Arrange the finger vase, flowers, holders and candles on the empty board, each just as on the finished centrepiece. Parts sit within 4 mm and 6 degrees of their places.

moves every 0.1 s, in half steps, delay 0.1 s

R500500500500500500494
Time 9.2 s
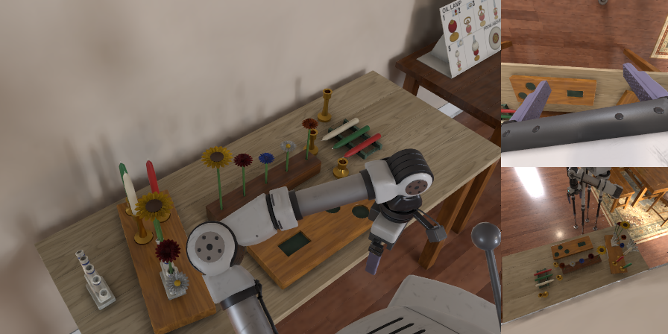C546 R563712392500600500441500419110e480681373

R486484525502488498500
R463460565504468497489
R428452576505454495500
R398468555505450495484
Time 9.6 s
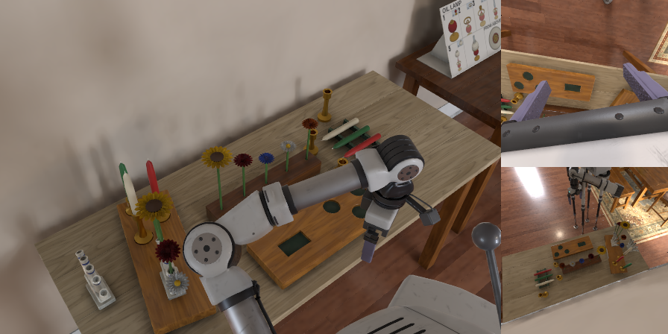C546 R559707400501600501453502412106e478680372

R375484528507450495500
R362494514507450495495
R359498509507450495500
R357498507505450495495
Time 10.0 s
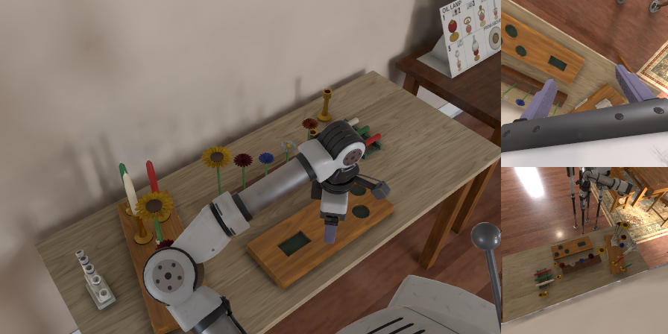C546 R533704405504600507486507401089e463680360

R357498507505450495500
R357498507505450495495e439506405
R359498509505450495500e450494401
R357498509505450495495e462494409
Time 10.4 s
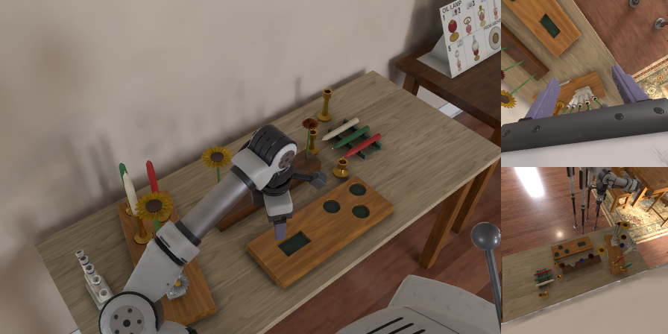C546 R504704407505599512522511403079e447683341

R357498509505450495500e466508423
R355500507505450495495
R357498507505450495500
R357498507505450495495
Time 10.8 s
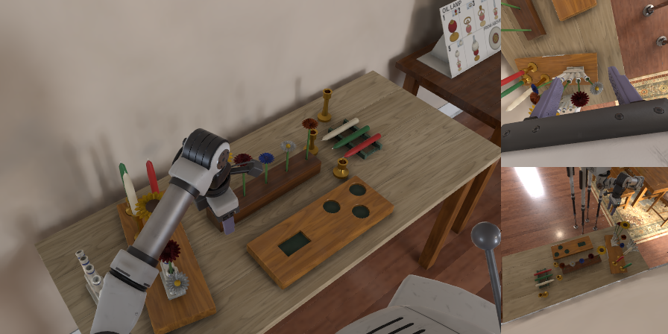C546 R475703408503598517554513417069e440684325

R357498509505450495500
R357498509507450495495
R357498509508450497500
R357500507506450497494
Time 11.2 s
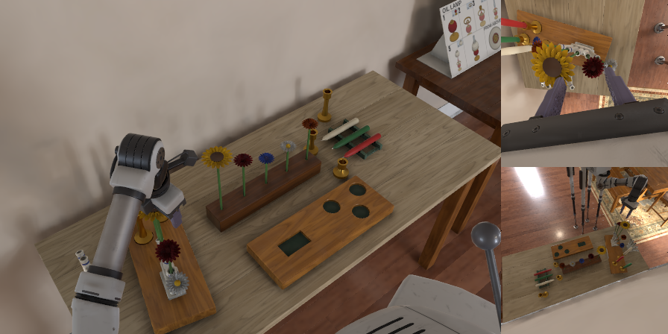C546 R446703409501598522580513442059e437685317

R363508508505450495500
R372520511505450495497
R386536512505450495500
R399550514506450497500
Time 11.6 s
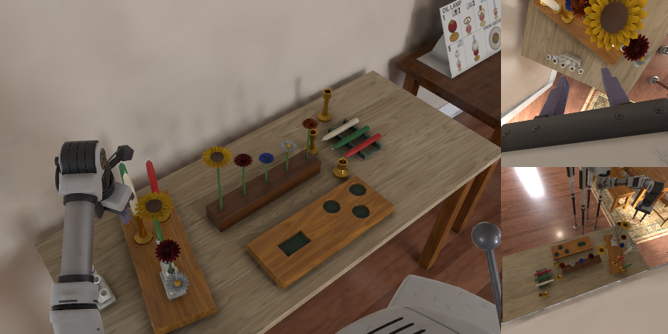C546 R418705411496597525596511473050e437686316

R415568515508450497500
R429584515507450495500
R444604516507450495500
R456618518505450495500
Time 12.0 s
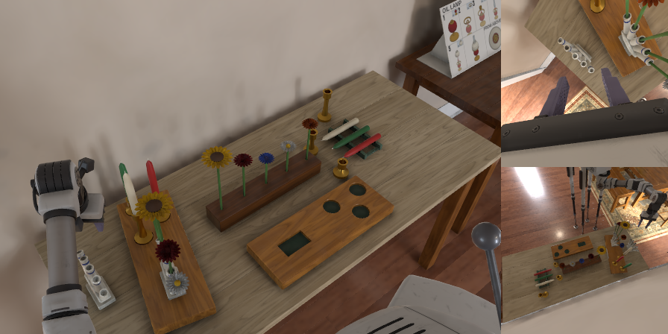C546 R402720413491596526599507509050e435692317

R467630518505450495500e486568502
R473636517505450495500
R474640515505450495500
R474638515505452495500
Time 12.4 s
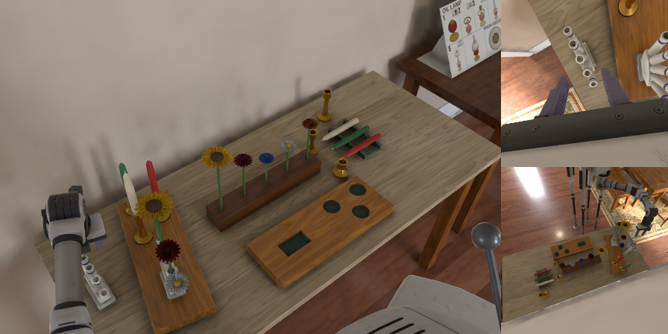C546 R395747416485596525590503543050e433705317

R482606511506464497500
R491552506504482499500
hold
R500496500
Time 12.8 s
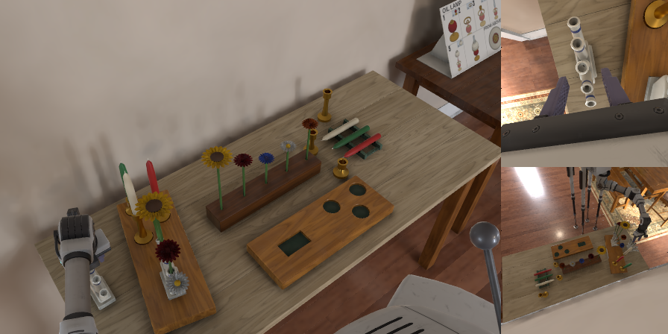C546 R391764418481595525579500561050e432715319

hold
hold
R500504500
R496522501
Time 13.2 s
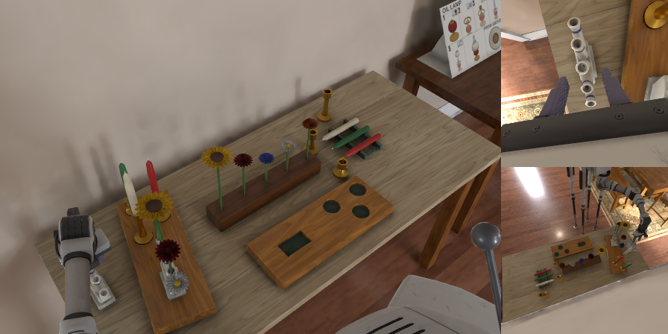C546 R392764418481595525580500561050e432715318

R492546503498502500500
R489562508
R490564512
R488560512
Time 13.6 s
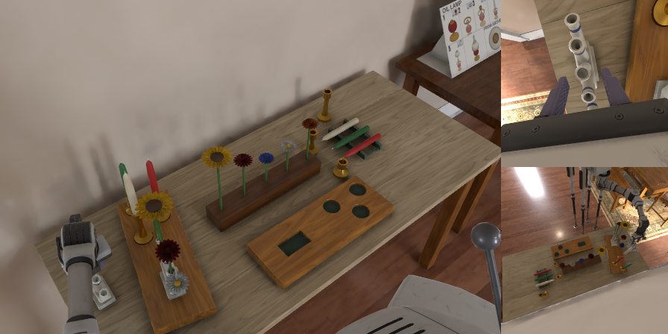C546 R390773419481595524580500560050e432718320

R490556514
R490548514
R492538510
R495520505
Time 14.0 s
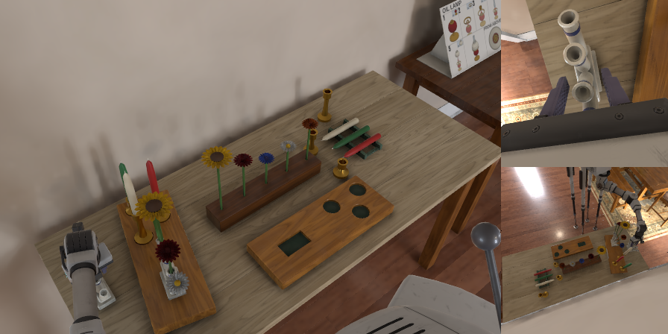C546 R388784422481595524580500560050e434724324

hold
R500500500
R500500500500500500460
R500500500500500500460
R500500500500500500460
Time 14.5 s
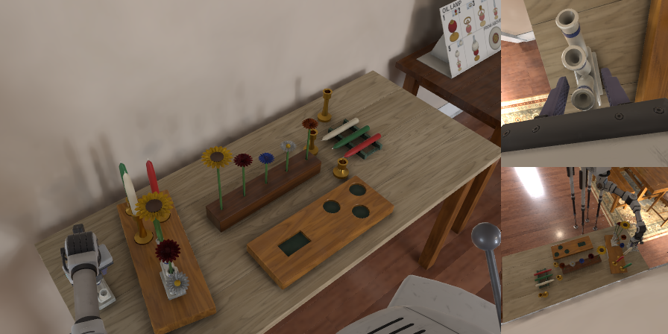C546 R387785422481595524580501560050e434725325

R500500500500500500460
R500500500500500500471
hold
hold
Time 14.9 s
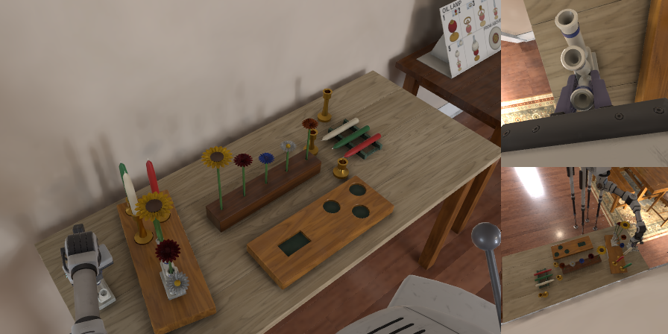C546 R388785422481595524580501560021e434725325

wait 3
R500470500
R500438500
R500400500
R502384500
R500370500
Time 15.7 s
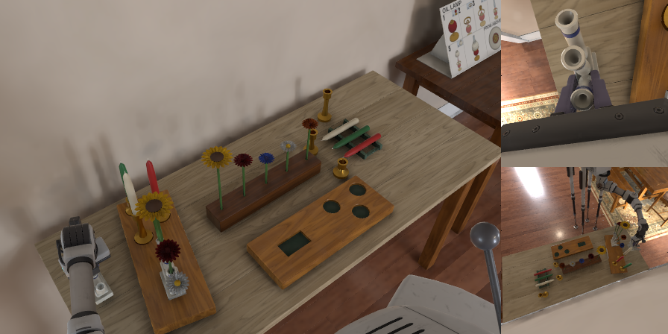C546 R387772422481595524580501560021e434717325

R502366498
R508370488
R516382477
R530404460
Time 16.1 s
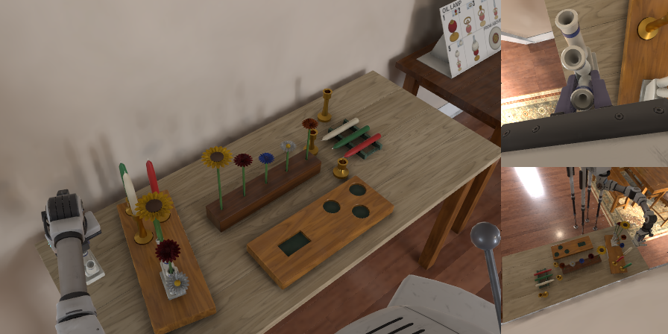C546 R388749421481595524580501560021e434706325

R543422444
R557444423e488482411
R569460407
R575474395
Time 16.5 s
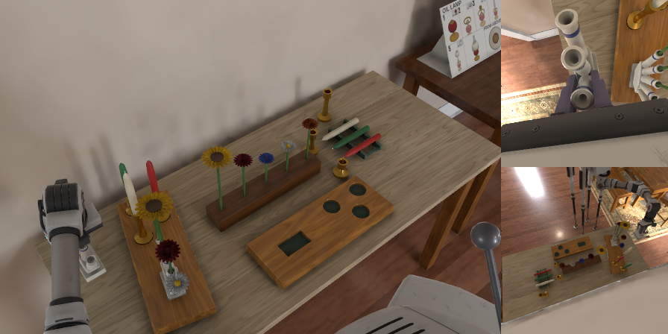C546 R396732411481595524580501560021e433699313

R580478390
R584482388
R583482386
R582482388
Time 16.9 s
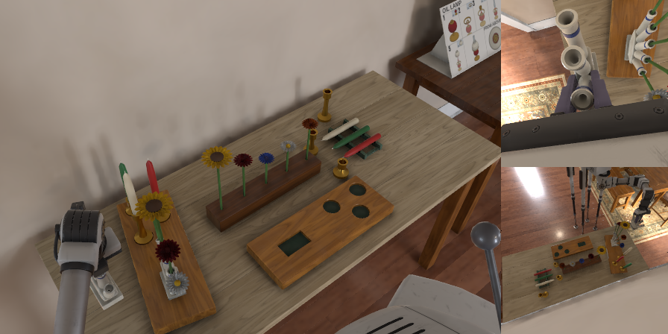C546 R412728389481595524580501560021e433697289

R582482388
R584484388
R579484395e538510406
R551490430e526512441
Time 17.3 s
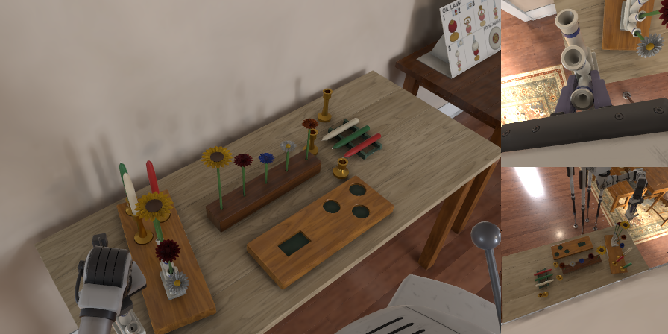C546 R429724367481595524580500560021e439697267

R521496472
hold
hold
hold
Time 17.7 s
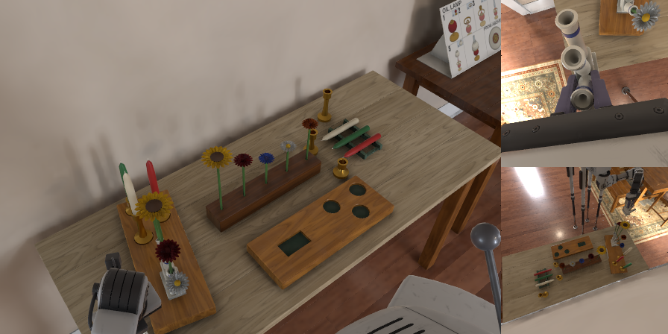C546 R435723358482595524580500560021e443698259

B500499500
B499496499
B498492497
B497488495
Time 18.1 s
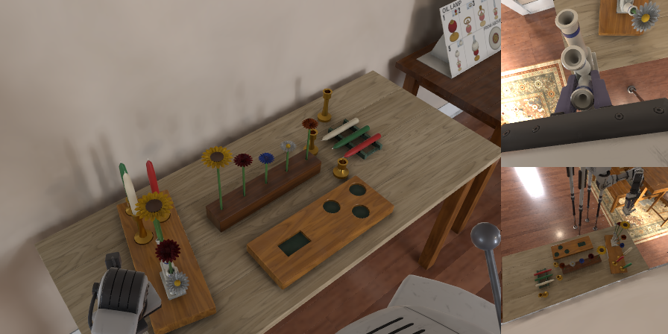C546 R436723358482595524580500560021e443698260

B496483493
B495479491
B494475489
B493472488
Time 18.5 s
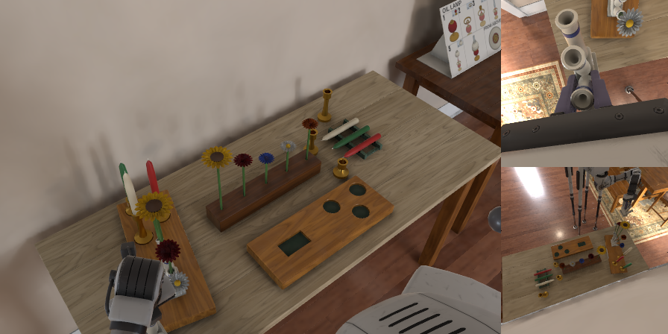C546 R442723365482595525581500558021e448698266

R500498500 B492468487
B491465486
B490462485
B489460484
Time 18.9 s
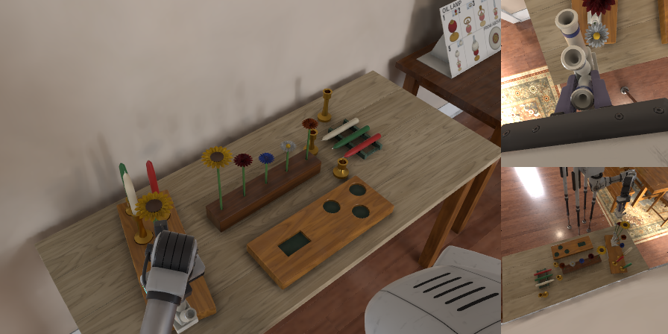C546 R456723378483595525583500556021e458698279

B489457483
B489456482
B488454481
B488454480
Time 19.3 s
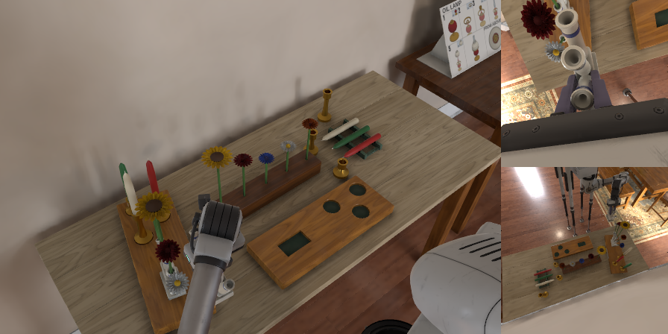C546 R475723394484595526586500552021e473698295

B488453480
B488453481
B488453481
B488454481
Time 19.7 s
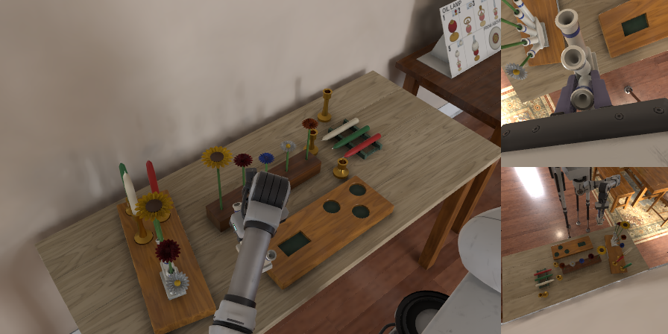C546 R498723411486595527588500547021e490698312

B488455481
B488456482
B489458483
B490460484
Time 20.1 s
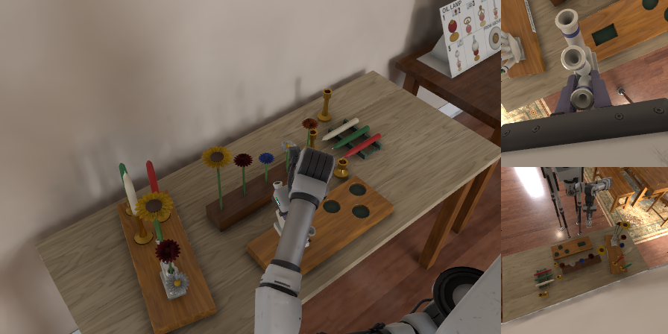C546 R521723426487595527591500542021e507698328

B491463485
B492466486
B492470488
B493473489
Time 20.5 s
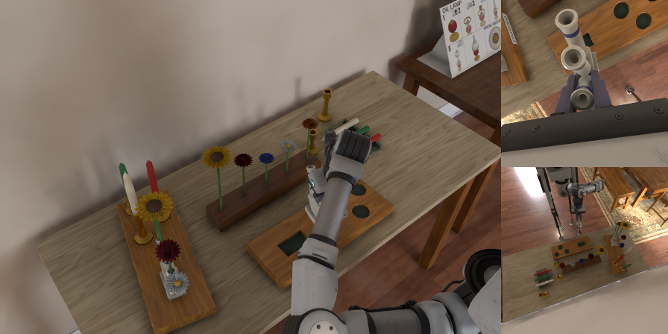C546 R540723438488595528593500538021e523698341

B494477490
B495481492
B496485494
B498489496
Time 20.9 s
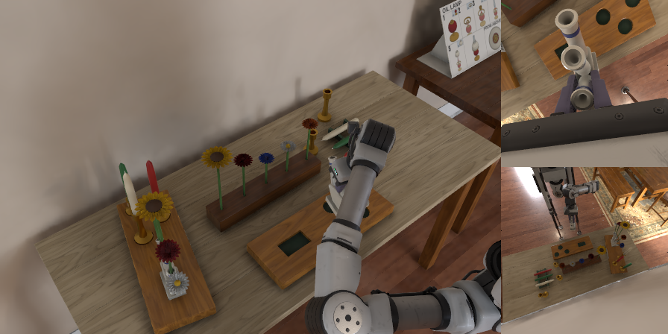C546 R553723445489595528594500535021e533698348

B499493497
hold
hold
hold
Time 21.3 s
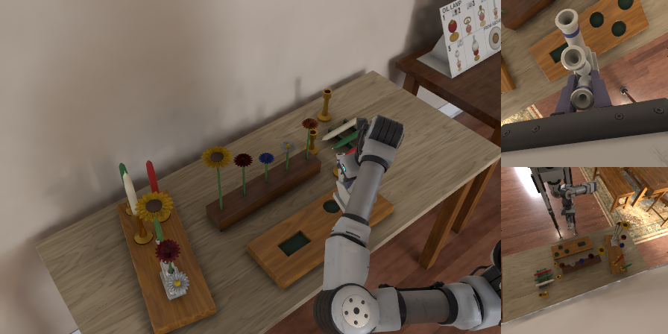C546 R557723448490595528594500534021e536698351

hold
hold
R491514497500482500500
R481530497500462500500
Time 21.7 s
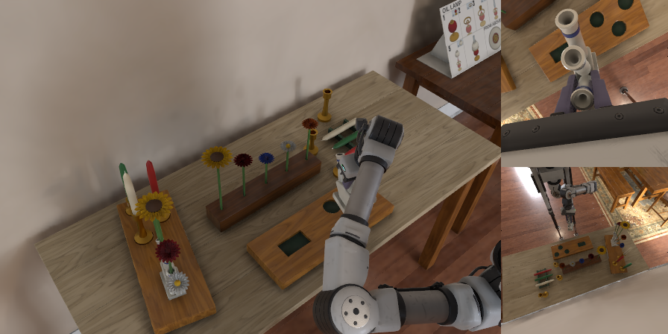C546 R557723448490595528594500534021e536698351

R477540496500452500500
R477540496500452500500
R479540494500452500500
R479540494500452500500
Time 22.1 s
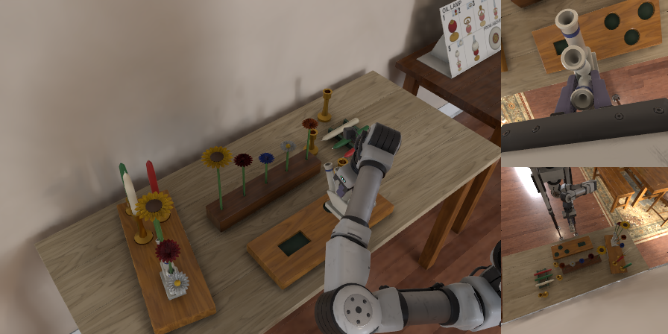C546 R553730447482595524580500560021e536697350

R479540496500452500500
R477538496500452500500
R479538496500452500500e497502515
R479538494500452500500
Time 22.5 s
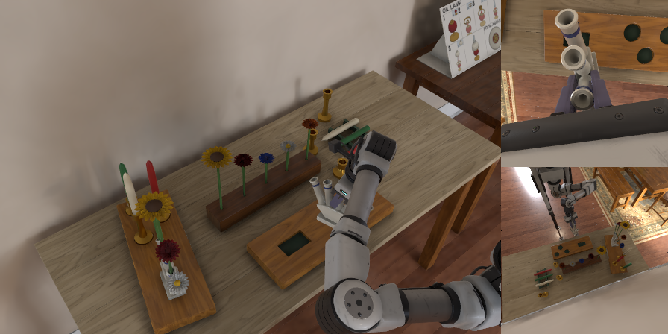C546 R548739446475595517555500583021e537695351

R479540494500452500500
R479540494500452500500
R481540493500452500500
R481540493500452500500
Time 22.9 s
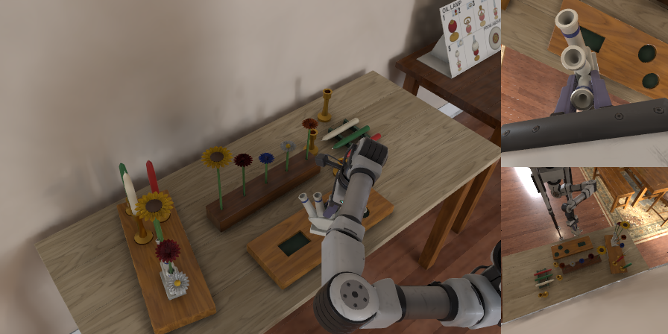C546 R544747445470595507524500597021e536696354

R481538493500452500500
R483540495500454500500
R483540495498454500500
R481540493498452500500
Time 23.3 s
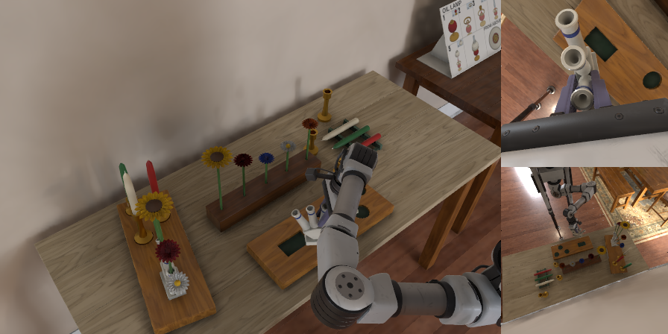C546 R540756443470595497491500600021e535697358

R481538493500452500500
R481538493500452500500
R483538495500452500500
R485538497500456500500
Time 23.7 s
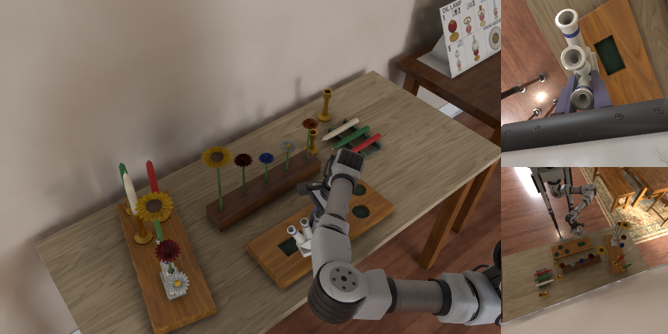C546 R536764442472595487458501591021e534700362

R489524498500472500500
hold
hold
hold
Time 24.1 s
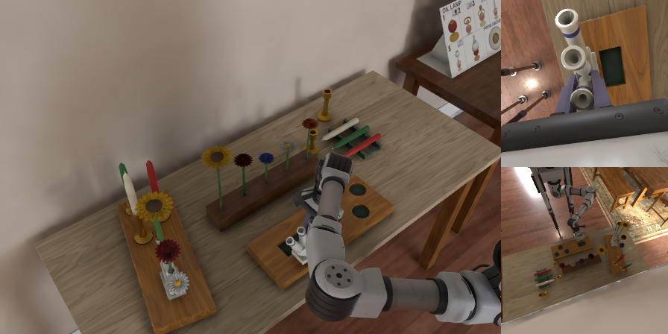C546 R533769441476595481440501580021e533703364

hold
R485508521
R469516542e496520535
R459522554502500500500
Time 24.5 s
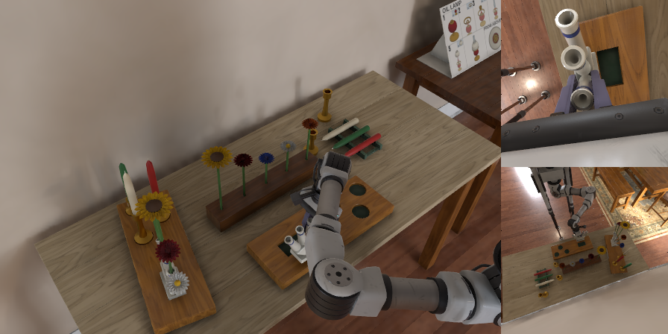C546 R532770444476595481440501580021e533704365

R460522552
R472516535
R485512521
R493512507
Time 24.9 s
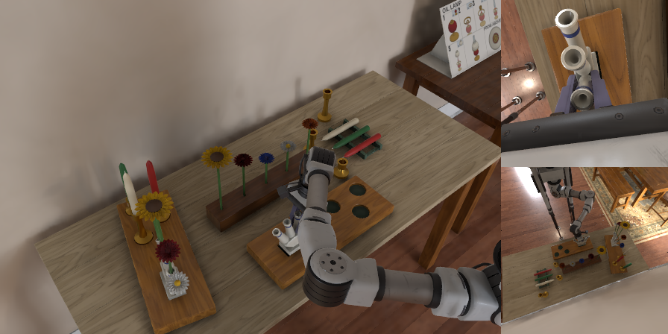C546 R525775453476595482440500580021e533708374

R498514502
R500516498
R500514498
hold
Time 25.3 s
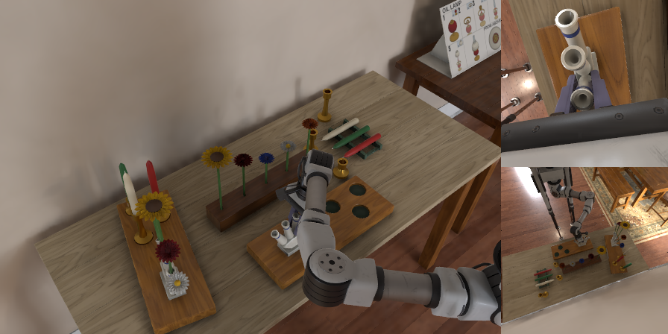C546 R524778453475595482440500580021e533709375

hold
hold
R500500500500500500525
hold
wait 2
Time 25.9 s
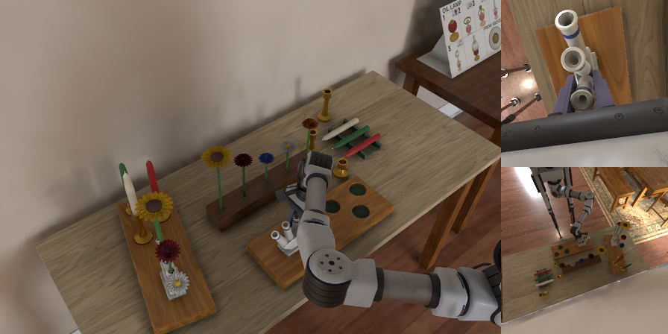C546 R524778453476595482440500580032e533710375

hold
hold
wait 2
R507470507
R517440513
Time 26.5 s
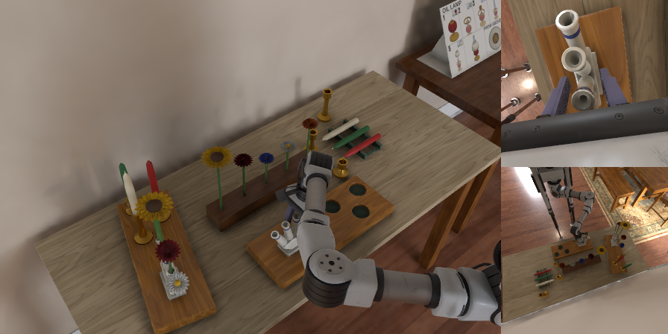C546 R524778453476595482440500580046e533710375

R521420517
R521422517498502500497
R525424524497512507500e514434524
R530426533499522514500e519424529
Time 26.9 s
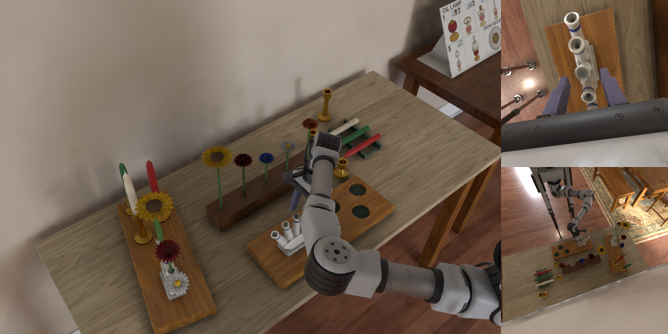C546 R528763456475595482441500581046e534703377

R536426540500532520500e522430531
R536430542500536524492e521444529
R531438547501540526500
R523450549501540526497
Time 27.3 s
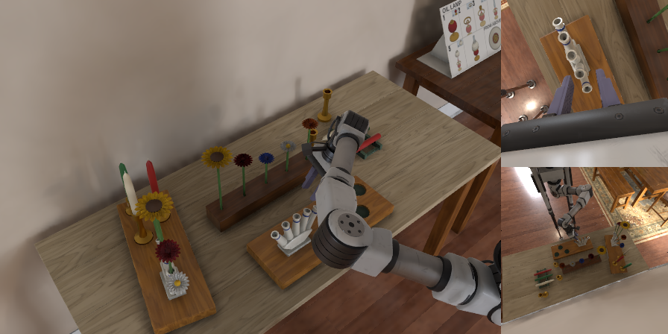C546 R535748465458590489461493592035e538689383

R511470551500540524500
R499492551500538524500
R483516552500538524500e501510518
R473532554501540526496e488540514
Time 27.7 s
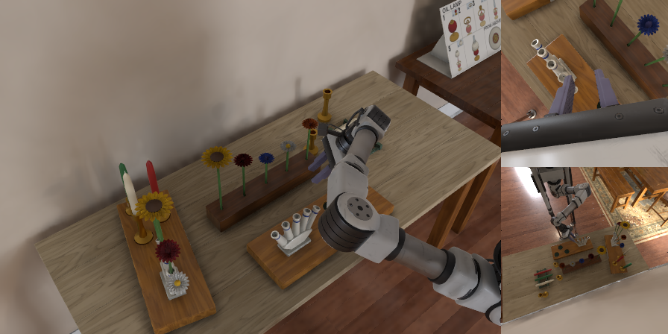C546 R537743475442581503489489599032e541683389

R461548556501540526500e486548513
R457558556501540526500e487544508
R455564557503540526500e494532509
R455564557503540526496e493532507
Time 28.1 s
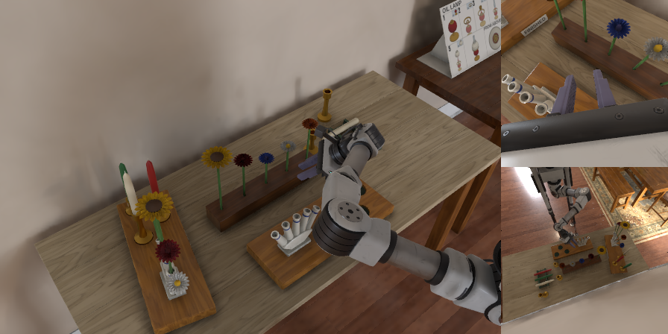C546 R529753486431569521519490598028e539691392

R455564557501540526500
R455564557501540526500
R457564556501540526500
R460560552502538524500
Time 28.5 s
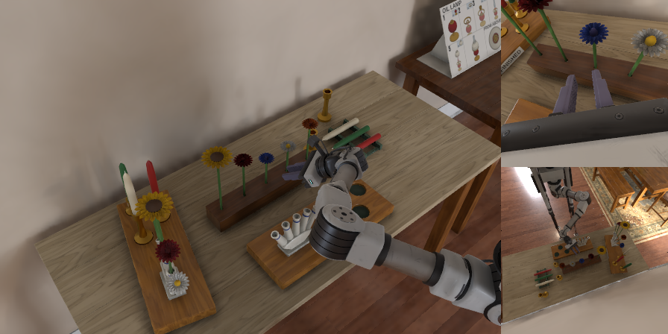C546 R520766498428556541547496588024e538698394

R473540533500524514500
R488518512501510506500
hold
hold
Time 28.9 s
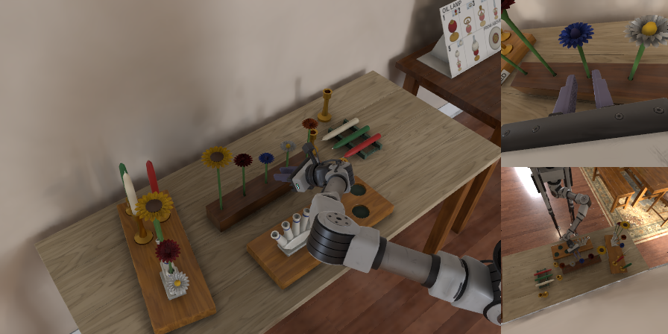C546 R516773504430550551560501580024e537704395

hold
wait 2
R498498500
hold
hold
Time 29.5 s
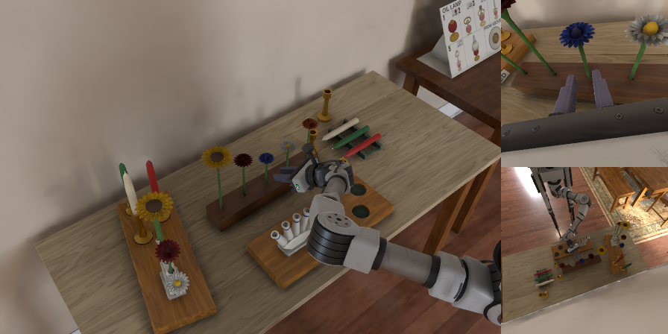C546 R516773504430550551559501580024e537704395

hold
R482514513
R464528529e503522520
R454538537e508526531
R458534536e507528529
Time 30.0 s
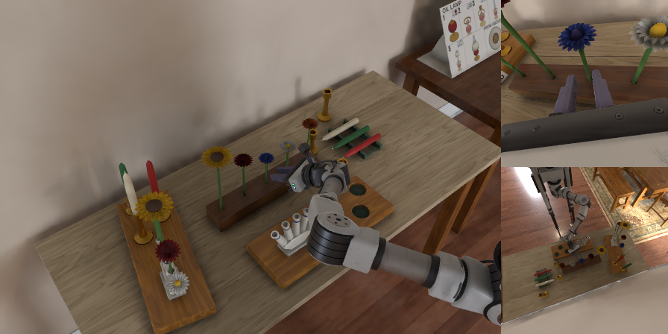C546 R512775506430550551559501581024e537707396

R464528527
R473518521
R486512511
R495504505500500498500
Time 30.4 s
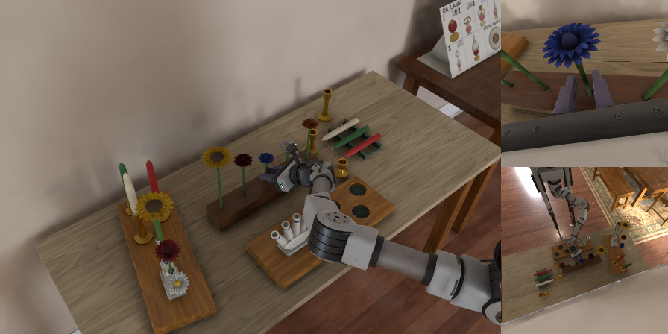C546 R505781512430550551559501581024e538712401

hold
R500498500500500500497
hold
hold
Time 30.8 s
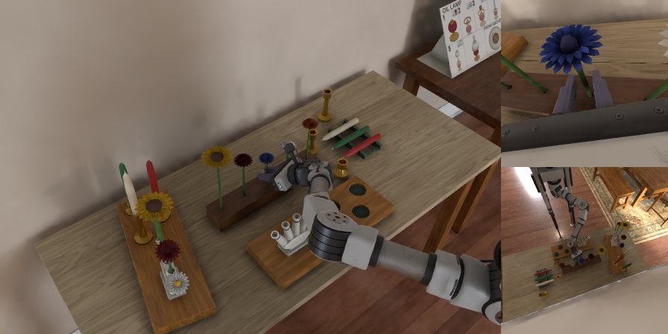C546 R504781513430550551559501581024e539712402

hold
R500500500500500500497
hold
R500500500500500500497
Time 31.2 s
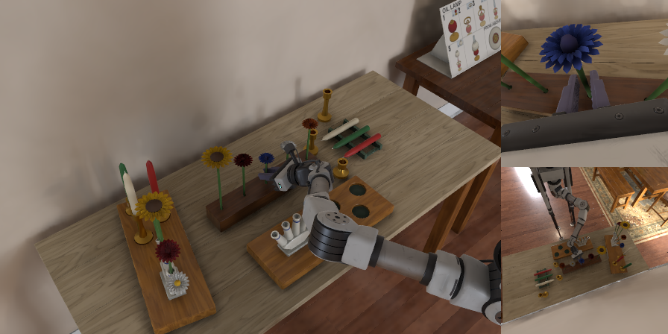C546 R504782513430550551559501581018e539712402

hold
R500500500500500500497
hold
R500500500500500500497
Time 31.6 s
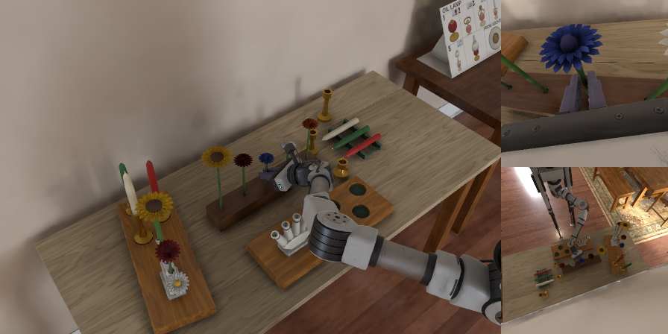C546 R504782513430550551559501581012e539712402

hold
R500500500500500500497
hold
hold
